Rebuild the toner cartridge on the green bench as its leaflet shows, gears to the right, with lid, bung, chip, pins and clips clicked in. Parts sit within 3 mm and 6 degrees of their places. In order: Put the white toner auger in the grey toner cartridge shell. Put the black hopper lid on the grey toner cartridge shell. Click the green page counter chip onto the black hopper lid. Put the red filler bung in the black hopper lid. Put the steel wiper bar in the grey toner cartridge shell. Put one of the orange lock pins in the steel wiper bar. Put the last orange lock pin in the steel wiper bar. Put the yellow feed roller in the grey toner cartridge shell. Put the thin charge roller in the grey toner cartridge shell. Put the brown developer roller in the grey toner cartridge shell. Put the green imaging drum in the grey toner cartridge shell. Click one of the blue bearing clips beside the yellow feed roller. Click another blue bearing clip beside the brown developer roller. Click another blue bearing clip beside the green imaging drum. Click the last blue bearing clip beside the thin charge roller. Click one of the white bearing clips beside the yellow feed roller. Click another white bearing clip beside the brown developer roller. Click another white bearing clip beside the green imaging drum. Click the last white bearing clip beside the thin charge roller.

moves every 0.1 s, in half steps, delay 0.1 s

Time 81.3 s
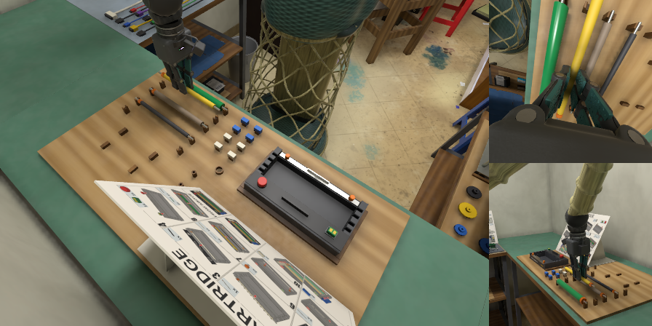C559 R462622390498600496437495422013e409486467

R571492429486500512500e574470412
R575500426482500512500e581476409
R575500426480500513500e586480412
R577500426482500512500e589484415
R575500426482500512500e590490421
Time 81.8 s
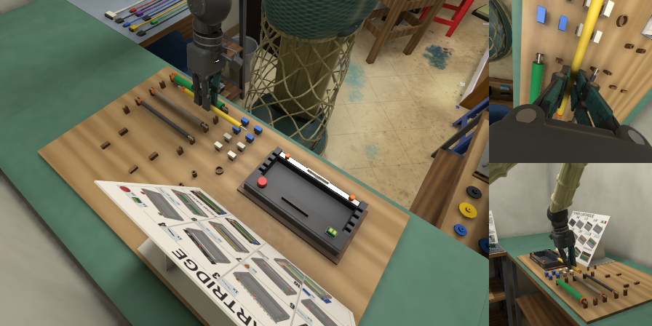C559 R481620371485597483438477424013e429478445

R575500426482498512500e593494424
R575502426482498512500e594500428
R574502425480500513500e594506430
R574502425481500515500e595510434
R575500426483500514500e595512440
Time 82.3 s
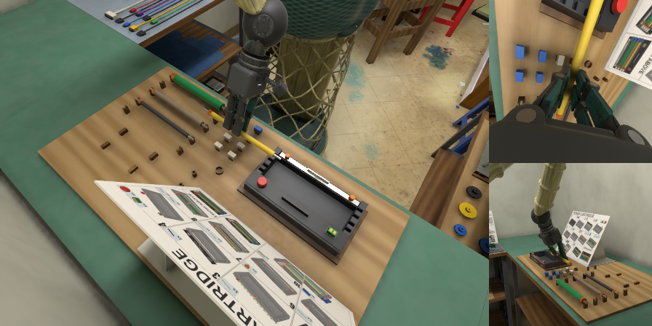C559 R501620350474591468443458429013e455477424

R575500426482500512500e596516444
R574500425480500513500e597520448
R574504425480500513500e597526450
R574514425482498512500e591540449
R573522427483498514500e552572442
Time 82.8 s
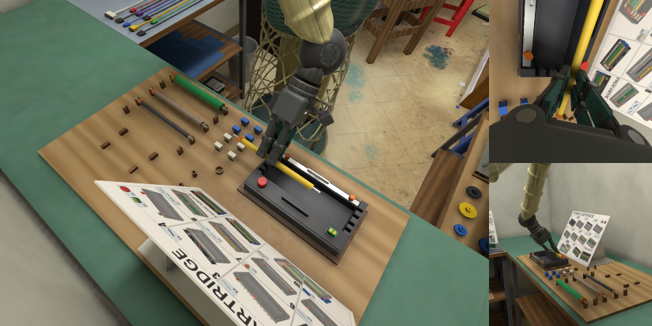C559 R521621330463581455449441437013e481482408

R566532433482500512500e508604438
R554536442484500510500e486616444
R534528461489500507500e485588463
R518514479e489550482
R504504493496498501500e492522494
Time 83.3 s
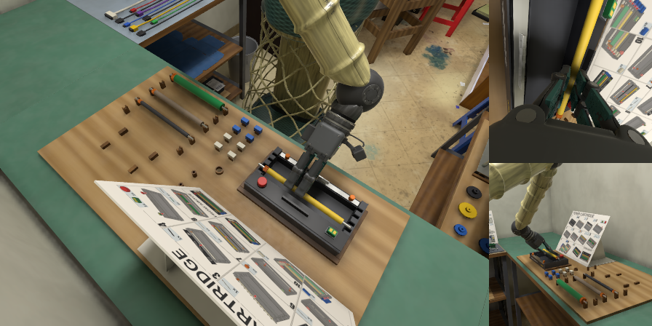C559 R536629315456572446455430444013e486506394

hold
R498500500
hold
hold
R500500500
R500502498
